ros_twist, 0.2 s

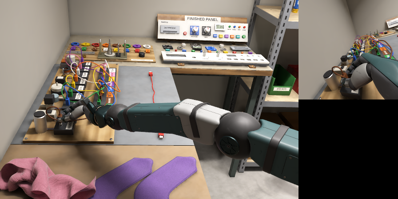R 894 341 67, 44 77 -47, 87 -49 2, 6, tips 16 32 124, 16 60 125, 7 45 64. Base. Camera 72 554 608, 72 -48 -49, -53 -85 6

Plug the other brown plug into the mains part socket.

twist: {linear: {x: -0.002, y: -0.001, z: 0.000}, angular: {x: 0.00, y: 0.00, z: 0.00}}
gripper: {position: 0.000}
thumb: {thumb_x: 0.000, thumb_y: 0.000, thumb_z: 0.000}
index: {index_x: 0.000, index_y: 0.000, index_z: 0.000}
middle: {middle_x: 0.000, middle_y: 0.000, middle_z: 0.000}
cmd_vel: {linear: {x: 0.000, y: 0.000}, angular: {z: 0.00}}
